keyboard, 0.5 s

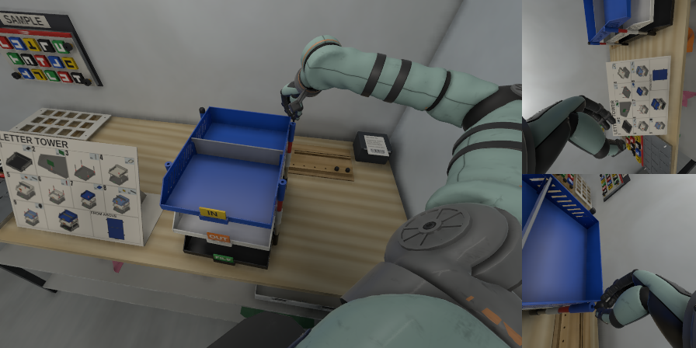R 94 352 544, 22 96 15, -55 0 83, 11, tips 13 27 104, 18 52 105, 3 51 105. L -484 275 195, -68 71 21, -39 -11 -91, 28, tips 13 -19 105, 18 -59 106, 3 -59 105. Base. Head -34 46. Camera 671, 1 73 68, 100 -2 0

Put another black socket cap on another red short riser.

R> a1 f6 x11
